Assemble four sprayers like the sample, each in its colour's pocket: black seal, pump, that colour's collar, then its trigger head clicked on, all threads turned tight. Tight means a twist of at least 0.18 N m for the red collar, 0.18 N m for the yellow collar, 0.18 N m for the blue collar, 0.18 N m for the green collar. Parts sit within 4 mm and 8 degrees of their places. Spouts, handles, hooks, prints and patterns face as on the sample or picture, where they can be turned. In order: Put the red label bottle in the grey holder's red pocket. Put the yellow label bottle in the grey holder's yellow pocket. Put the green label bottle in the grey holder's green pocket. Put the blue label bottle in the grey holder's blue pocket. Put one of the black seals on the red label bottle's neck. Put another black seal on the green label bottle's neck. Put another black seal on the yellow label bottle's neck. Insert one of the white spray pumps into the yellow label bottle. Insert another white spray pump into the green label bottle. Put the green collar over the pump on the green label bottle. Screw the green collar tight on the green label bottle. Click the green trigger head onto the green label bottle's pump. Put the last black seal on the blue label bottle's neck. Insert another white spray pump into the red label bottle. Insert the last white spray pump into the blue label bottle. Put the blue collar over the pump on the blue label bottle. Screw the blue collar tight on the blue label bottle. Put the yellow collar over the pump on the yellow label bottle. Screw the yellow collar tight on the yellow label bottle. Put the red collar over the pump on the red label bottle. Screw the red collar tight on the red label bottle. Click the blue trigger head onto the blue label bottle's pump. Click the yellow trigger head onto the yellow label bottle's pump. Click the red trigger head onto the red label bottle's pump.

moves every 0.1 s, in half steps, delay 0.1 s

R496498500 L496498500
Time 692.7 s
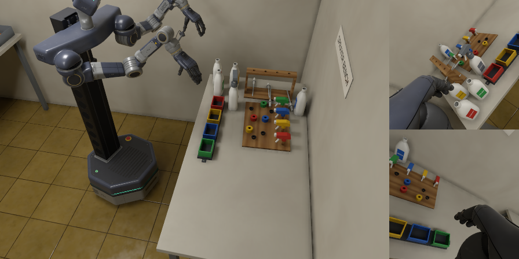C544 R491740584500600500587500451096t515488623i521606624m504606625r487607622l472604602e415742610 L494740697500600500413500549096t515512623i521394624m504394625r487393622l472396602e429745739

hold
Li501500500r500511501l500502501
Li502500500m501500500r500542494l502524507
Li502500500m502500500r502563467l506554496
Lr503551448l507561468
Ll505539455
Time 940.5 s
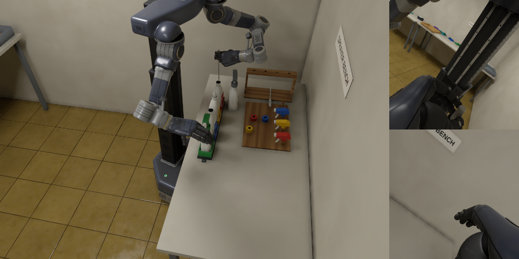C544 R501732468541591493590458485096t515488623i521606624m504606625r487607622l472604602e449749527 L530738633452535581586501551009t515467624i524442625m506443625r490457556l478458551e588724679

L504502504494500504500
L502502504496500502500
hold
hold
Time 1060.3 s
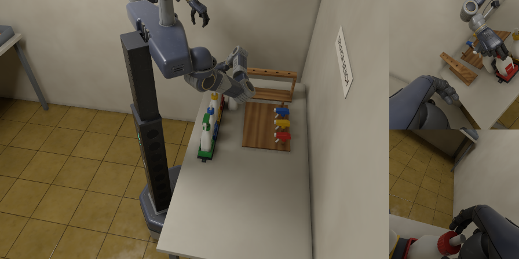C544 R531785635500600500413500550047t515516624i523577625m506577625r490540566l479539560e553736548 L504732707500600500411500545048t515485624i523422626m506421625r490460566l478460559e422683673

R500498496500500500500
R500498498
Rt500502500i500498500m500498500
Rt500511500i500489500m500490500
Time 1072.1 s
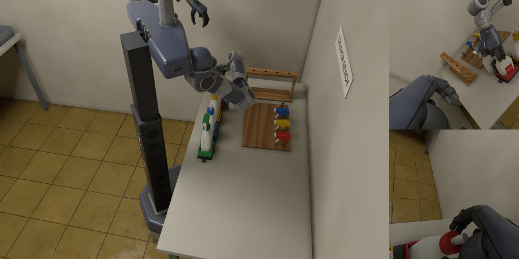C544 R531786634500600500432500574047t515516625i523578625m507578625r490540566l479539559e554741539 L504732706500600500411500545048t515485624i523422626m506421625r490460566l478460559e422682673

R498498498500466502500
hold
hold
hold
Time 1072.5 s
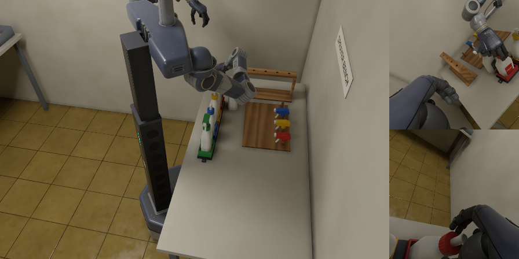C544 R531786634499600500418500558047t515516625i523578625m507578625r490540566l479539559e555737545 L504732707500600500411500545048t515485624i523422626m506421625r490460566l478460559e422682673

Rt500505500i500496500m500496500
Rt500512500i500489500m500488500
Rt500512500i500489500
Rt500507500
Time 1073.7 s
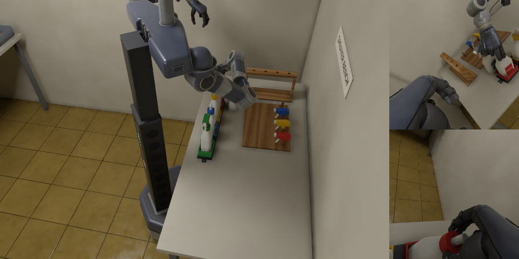C544 R531786634500600500435500576031t515524624i523570625m506571625r490540561l479539556e555740540 L504732707500600500411500545048t515485624i523422626m506421625r490460566l478460559e422682673

R498498498500592500500r500501497l500500498
R498498498500594500500
R498500498500594500500t501514497r500501498l500501498
R498500498500594498500
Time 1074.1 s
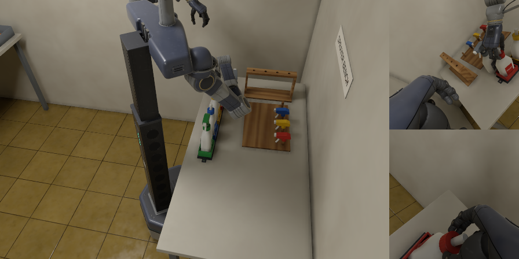C544 R531786634499600500508500600031t515524624i523570625m506571625r490541558l479540553e548748533 L504732706500600500411500545048t515485624i523422626m506421625r490460566l478460559e422682673

R500500498498596498500e463510546
R500500498498596500500r500501499l500501499
R500500498498594500500
R500500498498594498500
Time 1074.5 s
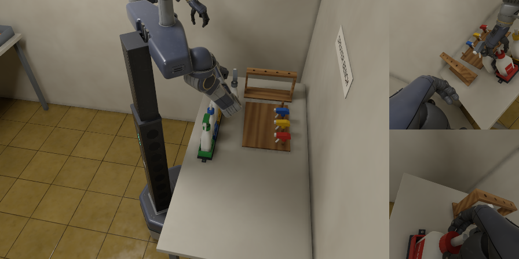C544 R530786634499600500572501570031t514524624i523570625m506571625r490541557l478541552e539752540 L504732706500600500411500545048t515485624i523422626m506421625r490460566l478460559e422683673

R498500498498594498500i499494499r500501499
R498500498500594500500e460464581
R498498498500590500500
R498498498500576500500
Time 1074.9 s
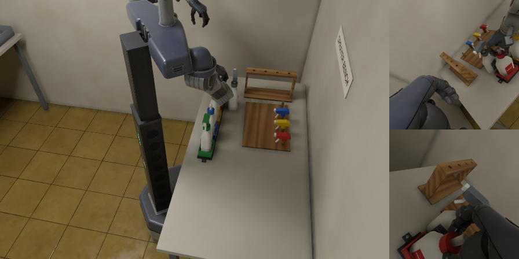C544 R531786635500600500600500506032t514524624i523570625m506571625r490542556l478541551e530746557 L504732707500600501411500545048t515485624i523422626m506421625r490460566l478460559e422682673

R498498498500558500500
R498498496500532500500
R498498496500510500500
hold
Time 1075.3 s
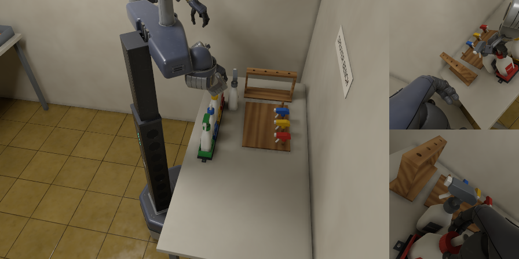C544 R531786634500600500595500470032t514524624i523570625m506571625r490542556l478541551e523741566 L504732707500600500411500545048t515485624i523422626m506421625r490460566l478460559e422682673

hold
R498500498t501511498i499495499m500494498
Rt500504500i500498500m500498500
R498500498t500499500i500501500m500501500
R500500498500498500500t500498500i500502500m500502500
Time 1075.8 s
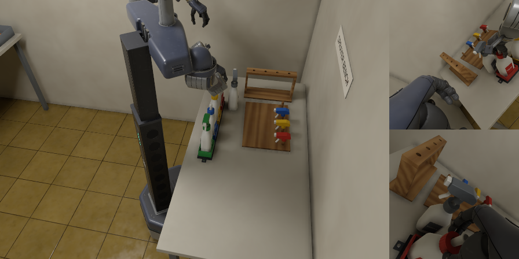C544 R530786635500600500596500470033t514523625i524570625m506571626r490542556l478541551e523741567 L504732706500600500411500545048t515485624i523422626m506421625r490460566l478460559e422682673

R500500498500488500500t500497500i500504500m500503500
R500498498500470500500t500496500i500504500m500504500
R500498498500442500500t501494500i500505500m500506500r500500503l500499501
R500498496500420500500i500504500m500503500r500499504l501498505
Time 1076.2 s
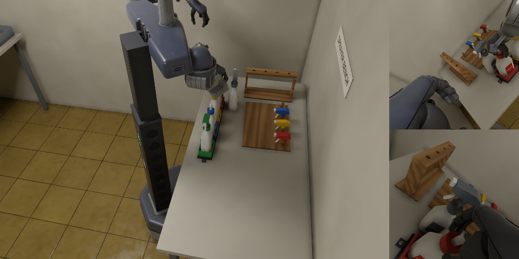C544 R531786635500600500599500487041t514519625i524574625m506575626r490542556l478541551e525742564 L504732707500600500411500545048t515485624i523422626m506421625r490460566l478460559e422682673

R498498496500410502500t501498500r500498507l500499504e549532429
R498498496502408500500l500499503
R498498496502406500500r500500504l500500502
R498500498500406500500r500500502e537514430
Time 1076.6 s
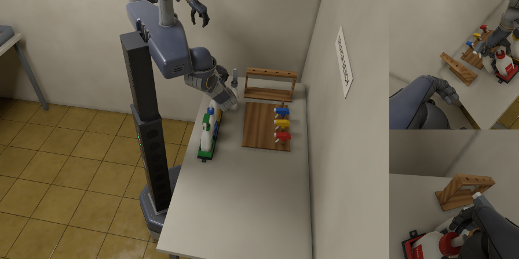C544 R531786634500600500585500553047t515516625i524577625m506578626r490540563l478540556e534749549 L504732706500600500411500545048t515485624i523422626m506421625r490460566l478460559e422683673

R500500498500408500500r500500502l501500502
R500500496500408500500
R500498498500408500500r500500501l500500502e543486465
R500498498502406500500
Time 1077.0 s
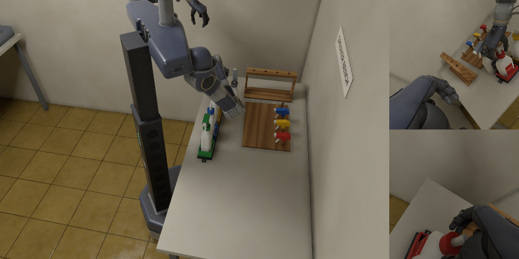C544 R530786634500600499529501596047t515516625i524577625m506578626r490540565l479539558e542751536 L504732706500600500411500545048t515485624i523422626m506421625r490460566l478460559e422682673

R502498496500406502500l500500501
R502498498500408502500
R502498498500408500500
R500498498500410500500
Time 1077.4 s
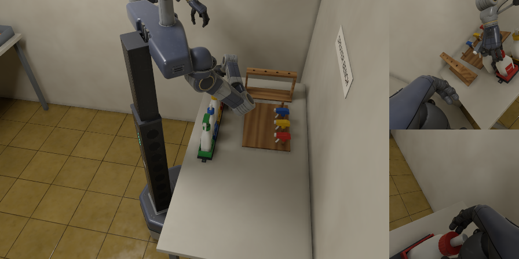C544 R531786634500600500460501592047t515516625i524577625m506578626r490540566l478540559e552744534 L504732706500600500411500545048t515485624i523422626m506421625r490460566l478460559e422682673

R500498500500422502500
R498498500502440502500
R498496498502466500500
hold
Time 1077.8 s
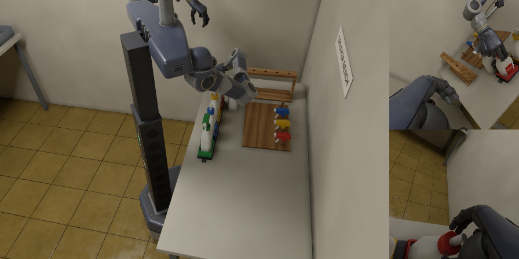C544 R531786635500600500420500559047t515516625i524577625m506578626r490540566l478540559e555737544 L504732707500600500411500545048t515485624i523422626m506421625r490460566l478460559e422682673

hold
hold
Rt500505500i500496500m500495500
R498500498t500513500i500488500m500487500
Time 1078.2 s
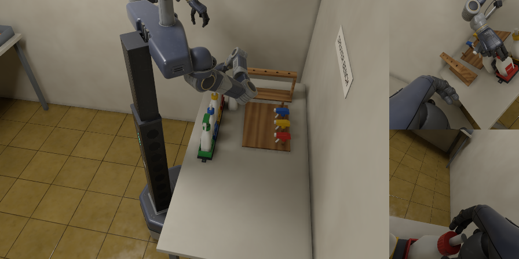C544 R531786634500600500418500558046t515516625i524577625m506578626r490540566l478540559e555736545 L504732706500600501411500545048t515485624i523422626m506421625r490460566l478460559e422682673

Rt500513500i500488500m500487500
Rt500503499i500498500m500498499
Rt501517495i499495498m500495497r500500499l501500499
Rt503530489i498489496m499489494r500500497l501500497
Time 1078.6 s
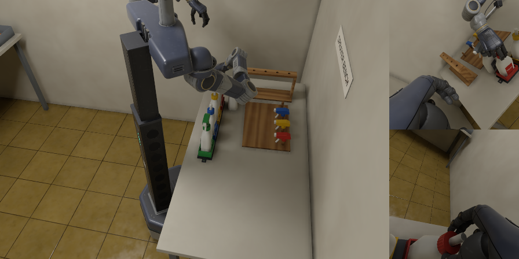C544 R531786635500600500418500558034t515521625i524571626m506570626r490540566l478540559e555736545 L504732706500600500411500545048t515485624i523422626m506421625r490460566l478460559e422682673

R500498498500502500500t504535487i498484495m499484493
R498498498500514500500t504532488i498483495r500500497
R498498496500530500500t503530489i498482495m500484494r500500497l500500498
R498498496500556500500t502523493i498486496m500488496l500500498e503522460
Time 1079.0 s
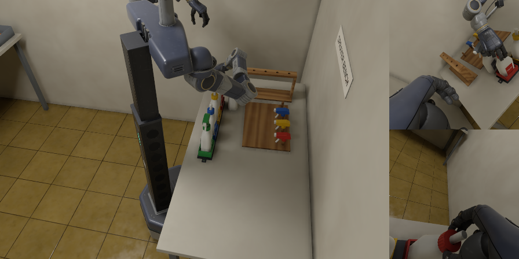C544 R531786635500600500423500564030t515525624i524571625m506570625r490540562l479540556e555737544 L504732707500600500411500545048t515485624i523422626m506421625r490460566l478460559e422682673

R498498496500580500500r500500497l500501498
R498498496500590500500i498486497r500500497l500501498
R496498498500594500500t503526492m500487496l500501498
R496498500500594500500t504529490i498484496m500485495r499501498l500501498
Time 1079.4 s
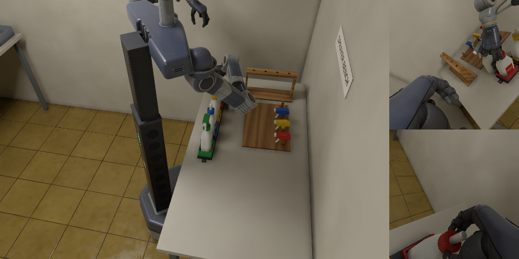C544 R531786634500600499472500596031t514525624i524571625m506570625r491540559l479541553e554743535 L504732706500600500411500545048t515485624i523422626m506421625r490460566l478460559e422683673

R498498500500590500500t504532488i498482495m500484494l500501498
R500500498500576498500t505534487i497481494m500483493
R500500496500562498500r500501499
R498500496500556500500
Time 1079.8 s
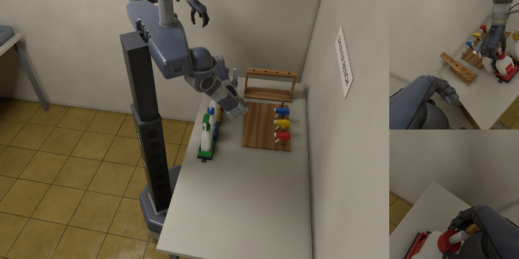C544 R531786635500600500533500594030t514525624i524571625m506569625r490541557l478542551e545750535 L504732707500600500411500545048t515485624i523422626m506421625r490460566l478460559e422683673

R498500498500556500500t504531489i498483495m500485495r500501499
R498500498498554500500t505532488i498482495r500501499
R498498498498554500500t505534487m500484494e485488543
R498498498500554498500t507534487r500501499
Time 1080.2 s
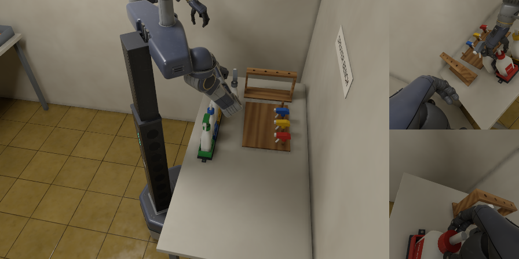C544 R531786634499600500569501573030t513525624i525570625m506570625r490542556l478542551e539751541 L504732706500600500411500545048t515485624i523422626m506421625r490460566l478460559e422683673

R498498498500554498500m499483493
R498498498500554500500
R498498498500554500500
R498498496500554500500t513534487m499482493
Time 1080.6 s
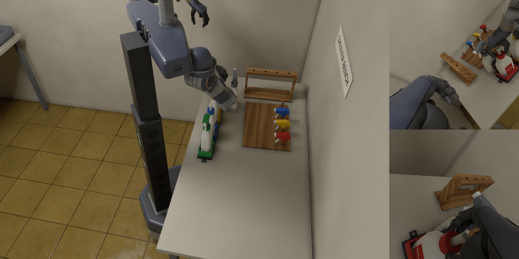C544 R531786635500600500592500539029t509525624i525569625m506570625r490543556l478542551e535749550 L504732706500600500411500545048t515485624i523422626m506421625r490460566l478460559e422682673

R498498496500552500500
R500498496500540500500t517534487m499481493
R498498496500526502500
R498498496500500500500t520534487i496484495
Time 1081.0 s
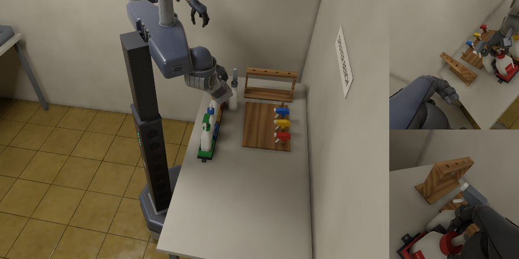C544 R530786635500600500600500508028t506526623i526568625m507570625r490543556l478542551e529746558 L504732707500600500411500545048t515485624i523422626m506421625r490460566l478460559e422682673

hold
Rt521535486
hold
hold
Rt517534487m499482493
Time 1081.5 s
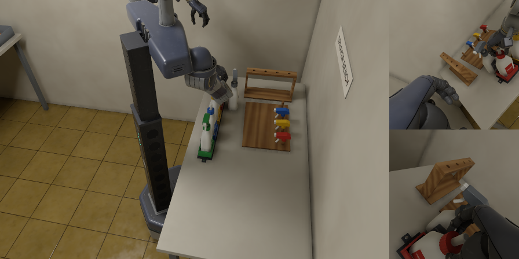C544 R530786635500600500599500511029t509525624i526568625m507570625r490543556l478542551e529746558 L504732706500600501411500545048t515485624i523422626m506421625r490460566l478460559e422682673

R500498498t510517496i497492498m499491497
R500496498t499500500i500501500m500500501
Rt500499500i500502500m500502500
Rt501498500i500503500m500503500
R498496496t502497500i500504500m500503499
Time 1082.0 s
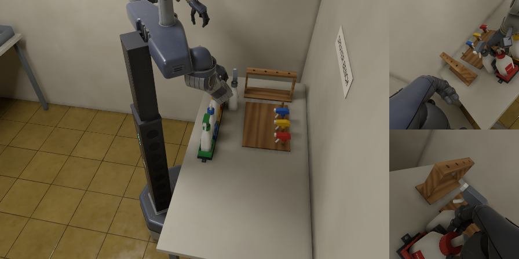C544 R531786635500600500599500511033t507523624i526570625m506572626r490543556l478542551e529746558 L504732706500600500411500545048t515485624i523422626m506421625r490460566l478460559e422682673

Rt503491500i500509500m500508500r500498502l500499502
Rt504492500i499508500m500506500r500499503l500499503
Rt504495500i498504500m500502500r500498507l501497504
Rt504499500l501499505
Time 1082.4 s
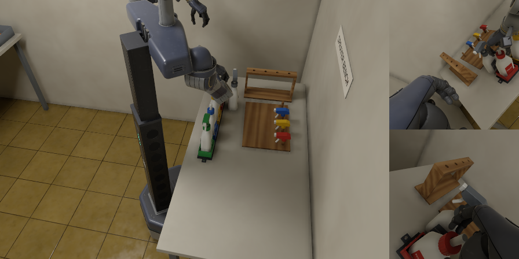C544 R531786634500600500600500510049t511515624i525578625m506579626r490541558l478541553e529746558 L504732706500600500411500545048t515485624i523422626m506421625r490460566l478460559e422682673

Rr500499503
R498496498t502505500i500496500m500495499r500500504l500500504
R500484498t501504500i500498500m500498499
R500472498500498500500t501510499i499496500m500496499r500500501l501500500
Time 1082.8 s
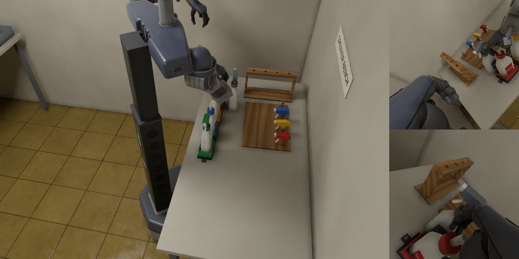C544 R530785635500600500599500510044t515517624i524576625m506576625r490540564l479539558e529746558 L504732706500600500411500545048t515485624i523422626m506421625r490460566l478460559e422682673

R500458496500492498500t500501500i500499500m500499500r500500501l500500501
R504446494498486498500t500507500i500496500m500496500r500500499l500500499
R515434491496478498500t500497501i501500500m500501501r500500501l500500501
R527430486496474496500m500500501
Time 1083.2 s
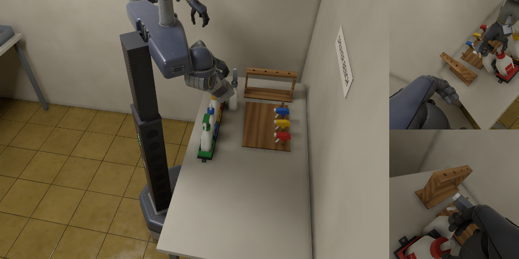C544 R532775634501600499598499518035t515523624i524573625m506573625r490540565l479539559e531744559 L504732706500600500411500545048t515485624i523422626m506421625r490460566l478460559e422682673

R548436477496470496500i500501500
R570446469494466496500t500499500e557492462
R589468460494466496500e558500444
R595490456494466496500e549510429
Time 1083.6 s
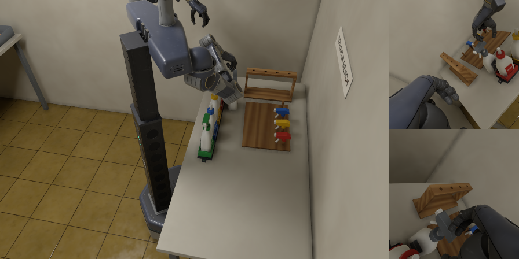C544 R544762629505600497591497541039t515520624i524574625m506574626r490540566l479539560e541743553 L504732706500600500411500545048t515485624i523422626m506421625r490460566l478460559e422682673

R595508456494466496500e537514422
R595518458494466494500
R593530460494466494500
R593536462496466496500
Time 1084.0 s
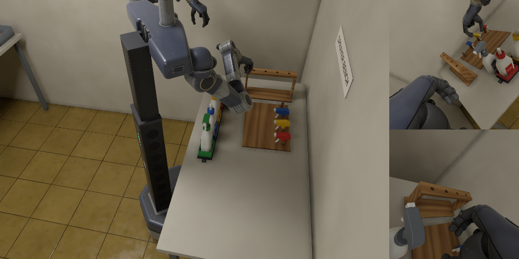C544 R566765620510599494577496564039t515520624i524574625m506574626r490540566l479539560e550745537 L504732706500600500411500545048t515485624i523422626m506421625r490460566l478460559e422682673

R591542464496468496500
R589548464496468494500
R587554466494468494500e509500451
R584558468494468494500e513492461
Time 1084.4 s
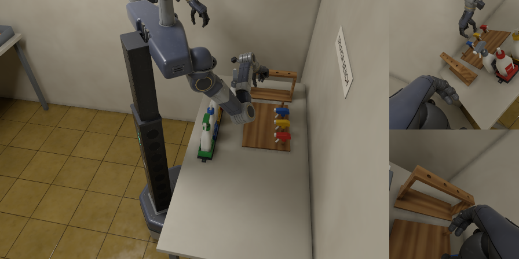C544 R587775613515599494559496581039t515520624i524574625m506574626r490540566l479539560e551748522 L504732706500600500411500545048t515485624i523422626m506421625r490460566l478460559e422683673

R584558470496468494500e514490469
R582558470496470494500e517486479
R580558469496472494500
R578556471496472496500
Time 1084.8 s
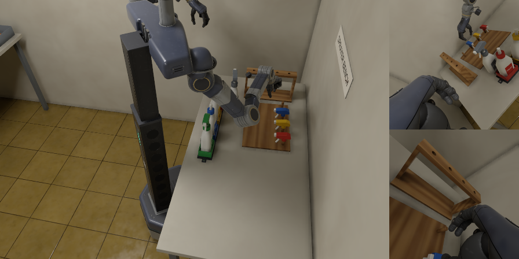C544 R606788607521598494538498592039t515520624i524574625m506574626r490540566l479539560e555746515 L504732706500600500411500545048t515485624i523422626m506421625r490460566l478460559e422683673

R570548473496474496500
R560540478498478494500
R545532483498484496500
R531524486498488498500
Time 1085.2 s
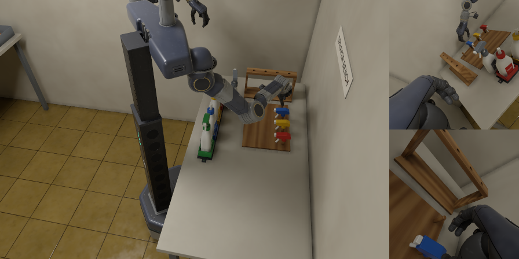C544 R621799602524597495521499598039t515520624i524574625m506573626r490540566l479539560e560741516 L504732706500600501411500545048t515485624i523422626m506421625r490460566l478460559e422683673

R515512491
R502502496500498498500
hold
hold
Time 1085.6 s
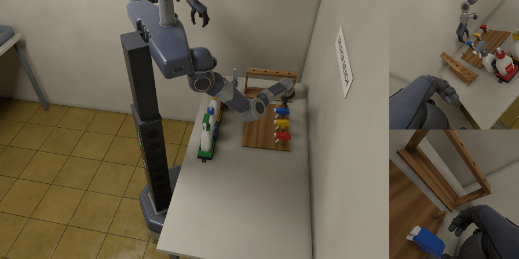C544 R625801601526597496517500599039t515520624i524574625m506573626r490540566l479539560e561740518 L504732706500600500411500545048t515485624i523422626m506421625r490460566l478460559e422683673

hold
R498500498
R496510498
R494524496500498500500
R494536496
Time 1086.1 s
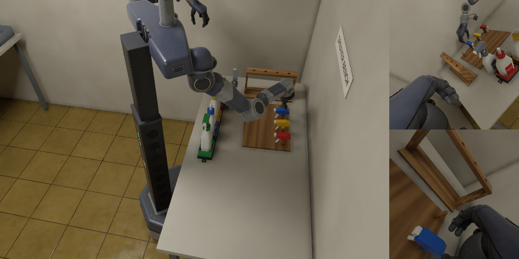C544 R624803601526597496517500599039t515520624i524574625m506573626r490540566l479539560e561740518 L504732706500600500411500545048t515485624i523422626m506421625r490460566l478460559e422683673

R496544496
R496540498
R498532498
R498520498
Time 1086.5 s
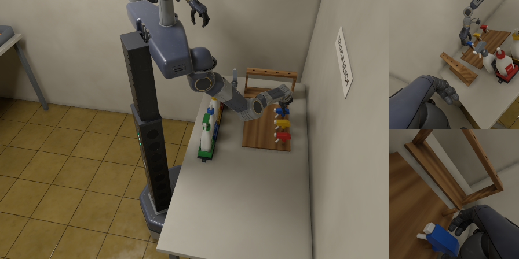C544 R624812601526597496516500599039t515520624i524574625m506573626r490540566l479539560e559742521 L504732706500600500411500545048t515485624i523422626m506421625r490460566l478460559e422683673

R498508496
hold
hold
hold
Rt500508500i500492500m500491500
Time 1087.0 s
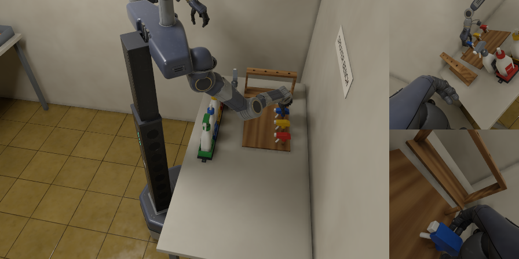C544 R624814601526597496516500599039t515520624i524574625m506573626r490540566l479539560e558742523 L504732706500600500411500545048t515485624i523422626m506421625r490460566l478460559e422683673

Rt500512500i500488500m500487500
Rt500511500i500488500m500492499
Rt500505499i499498500
Rt501511496i499498498m500495497r500500498l500500498
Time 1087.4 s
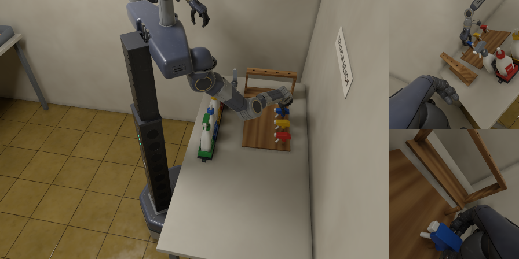C544 R624814601526597496516500599023t515527625i524565626m506565626r490540566l479539560e558742523 L504732706500600500411500545048t515485624i523422626m506421625r490460566l478460559e422683673

Rt502519494i498494497m499492496r500500497
R498498498i499492497m499491496l501500497
Rt501518494i499490497m499490496r500500497
Ri499491498r500500497l501501497
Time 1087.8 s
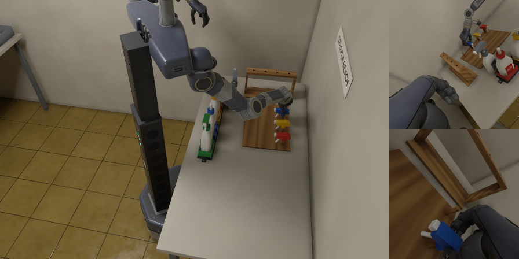C544 R624814601526597496516500599021t516529624i523566625m506565625r490540564l479539558e558742523 L504732706500600500411500545048t515485624i523422626m506421625r490460566l478460559e422683673

hold
Rt501518495r500500497l500500498
Rl500500498
Rr500501497l500500498
